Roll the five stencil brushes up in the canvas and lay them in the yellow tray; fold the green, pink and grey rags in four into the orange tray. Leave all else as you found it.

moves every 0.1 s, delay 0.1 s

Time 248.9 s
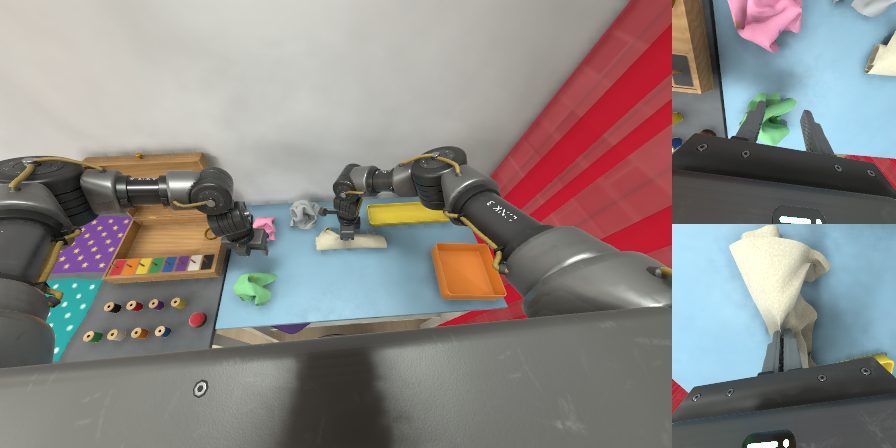C557 R512693354500600500500500600002e556588329 L440668326499600509600501496049e387575308 E495557

R500504499500499500517
hold
R500501499500500500500
R500500500
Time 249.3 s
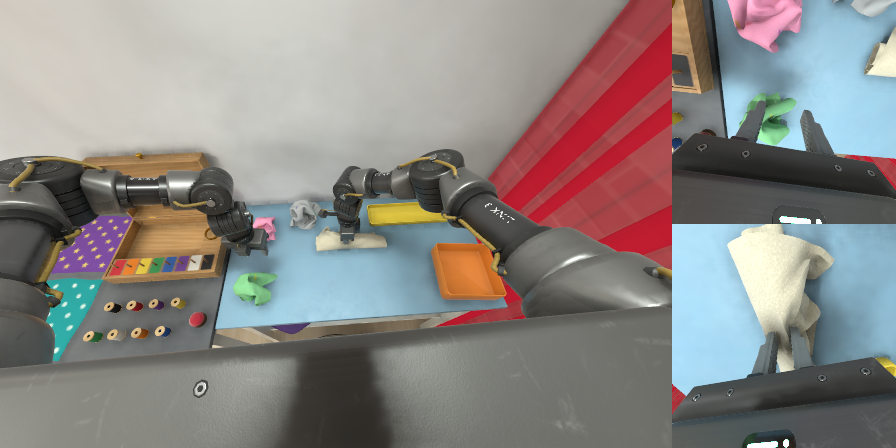C557 R512694354500600500499500600019e555589329 L440668326499600509600501496049e387575308 E495557

R501499500500500500515
R501497500
R500494500500500500507
R501488500
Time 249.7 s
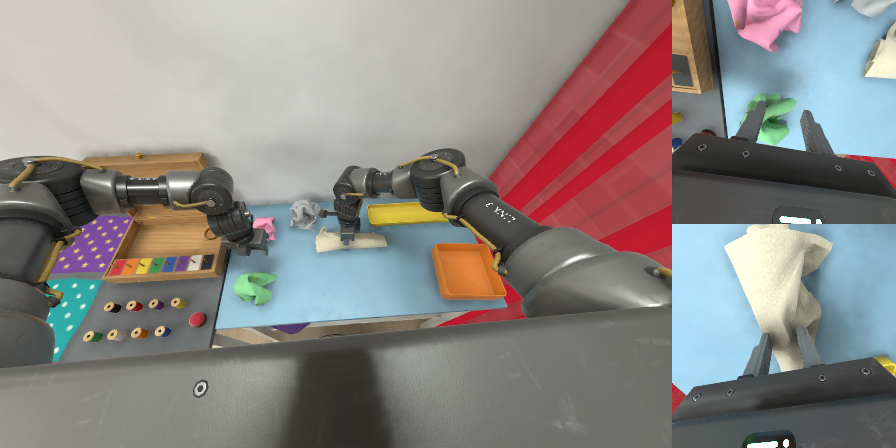C557 R512694354500600500499500600040e556589329 L440668326499600509600501496049e387575308 E495557

R503481500
R507475501
R512473501e518479508
R518476502e522479507
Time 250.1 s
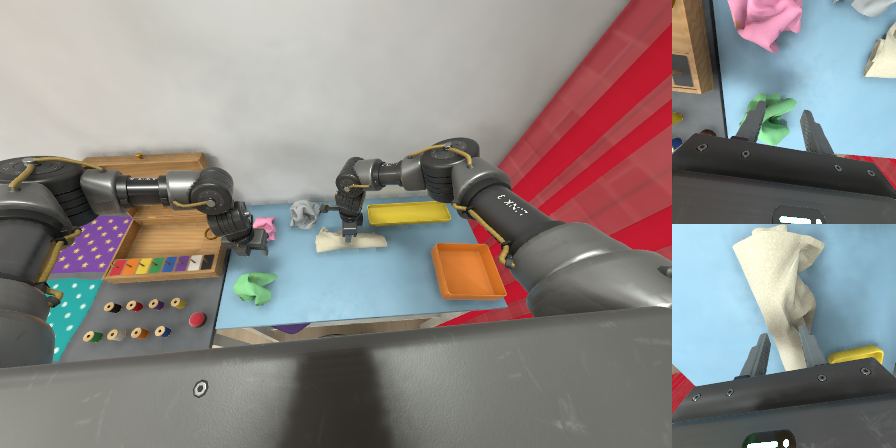C557 R514685354500600500499500600040e560584331 L440668326499600509600501496049e387575307 E495557

R522481501
R524487501
R522492502
R514496501
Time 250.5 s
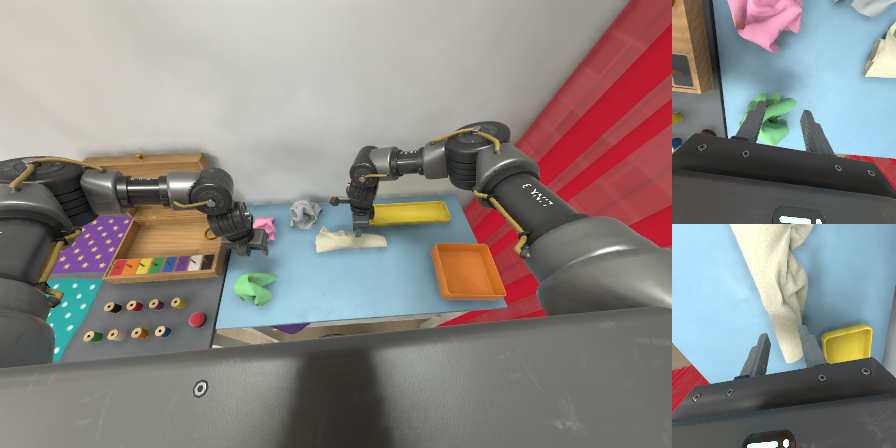C557 R523678354500600500499500600040e570577334 L440668326499600509600501496049e387575307 E495557

R505499500
hold
hold
hold
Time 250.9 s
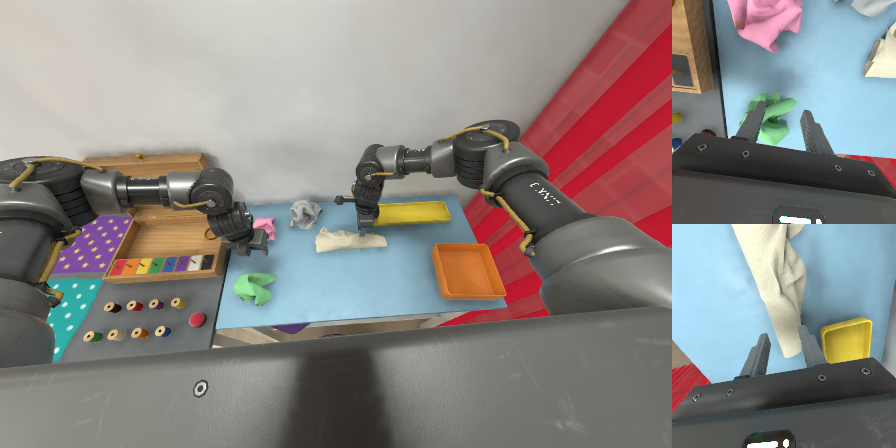C557 R526678355500600500499500600040e573577334 L440668326499600509600501496049e387575307 E495557

R500500500500501500500 L502500501
R501500501500503500500 L504500502
R502500501500506500500 L508501506501500500500
R503501502500510500500 L512502510502499500500
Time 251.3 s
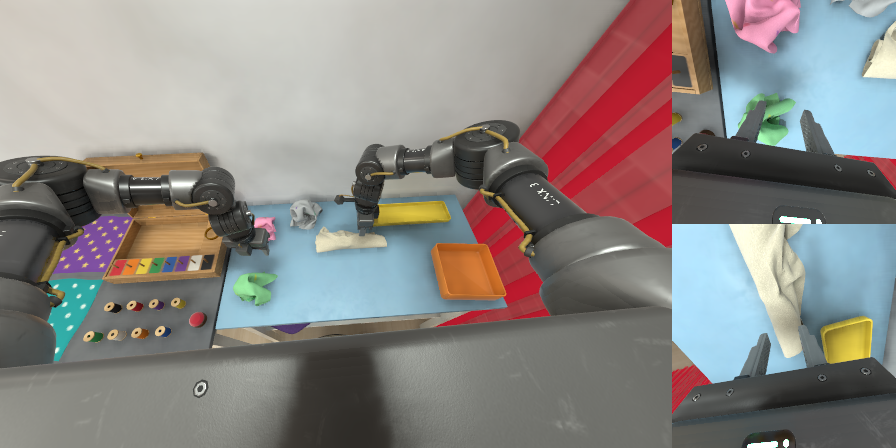C557 R526678355500600500502500600040e573577334 L441668327499600509600501496049e388575308 E495557

R503501502500514500500 L518503514502499500500
R504502503500516500497 L523504517502499500500
R505502503500517500500 L525504519502499500500
R506502504500518500500 L525504519503498500497
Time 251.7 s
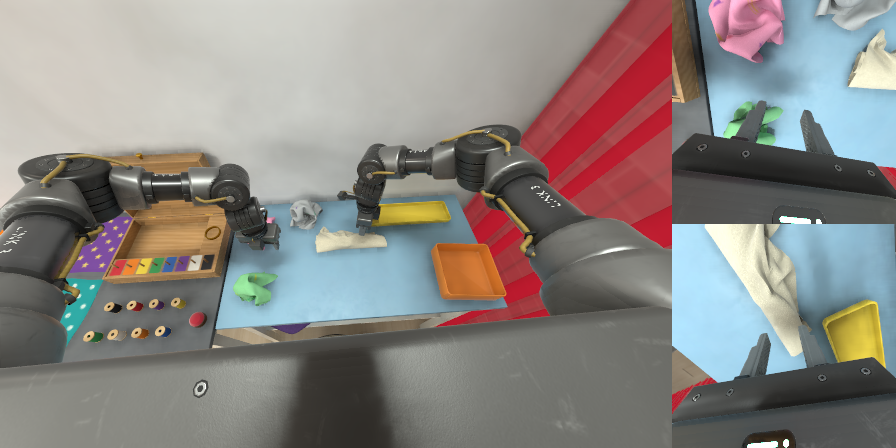C557 R527678356500600500522500598040e574578333 L449670333499599511600502497049e395577312 E495557

R505501504500518500500 L525504519503498500500
R504501502500517500500 L525504519503499500500
R504501502500517500500 L525504519503499500500
R504501503500517500500 L525504519503499500500e527501509
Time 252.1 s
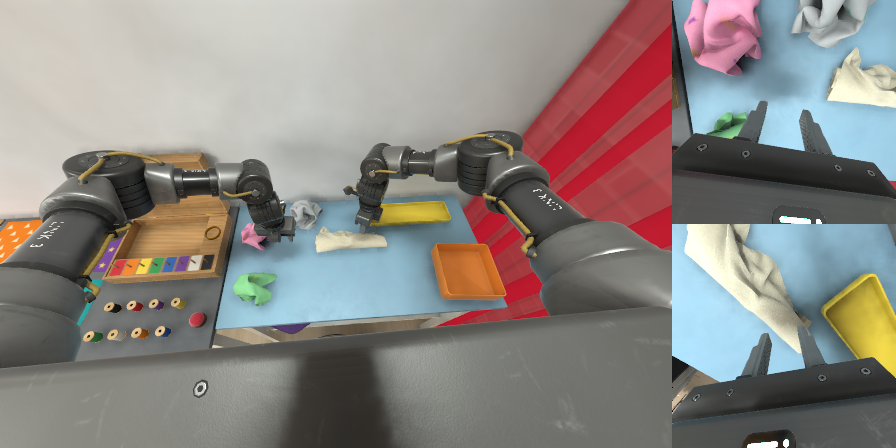C557 R529679357500600500546500589037e576581332 L459671342498599515600502499046e406579316 E495557

R505501504500517500500e502501500 L525504519503499500500
R505502504500518500497 L525504520503499500500
R505502504500518500500 L525506519503498499497
R504502503500517500500 L524507518
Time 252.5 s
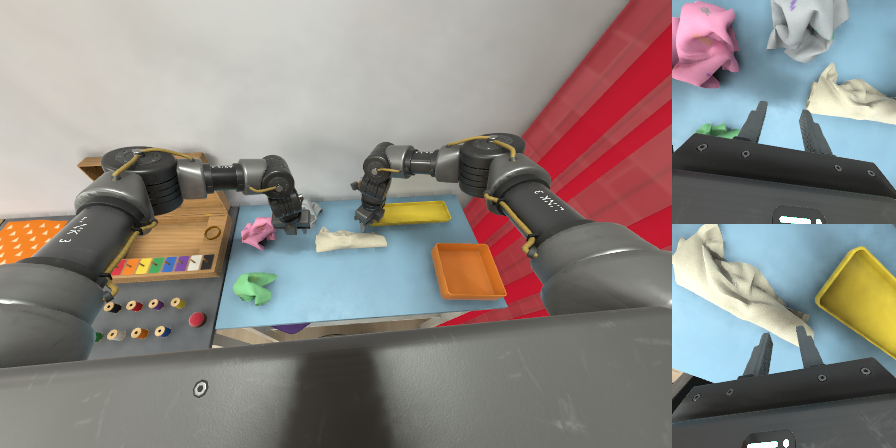C557 R531679359500600500568500574034e577582332 L470673350498598519600502501046e417580319 E495557

R505503503500517500500 L523510518502498500500
R505505504500517500500 L521513518502498500497
R506508506500517500500 L520517516502498500500
R505511507500517500497 L519518515502499500500
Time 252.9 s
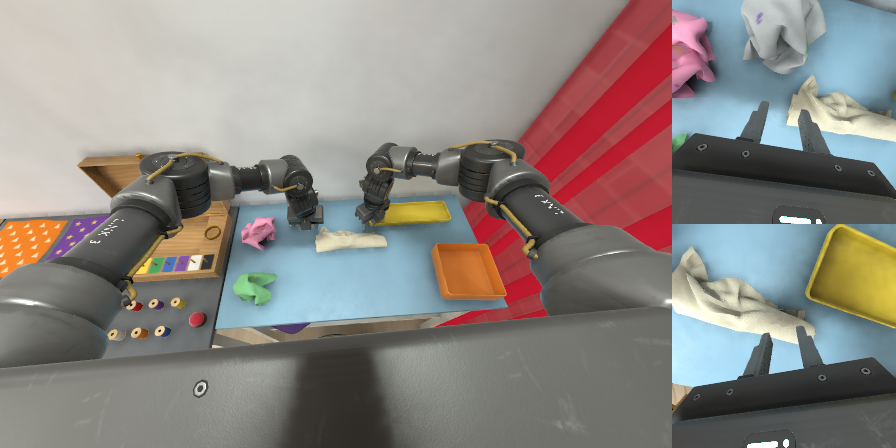C557 R533681361500600500584500554034e578584331 L479678358498598521600501504043e429583320 E495557

R505513507500518500500 L518518515502499499500
R506513507500517500500 L517518515502498499500
R506511507500515499500 L515516514502498500497
R505509506501512499500 L513513510
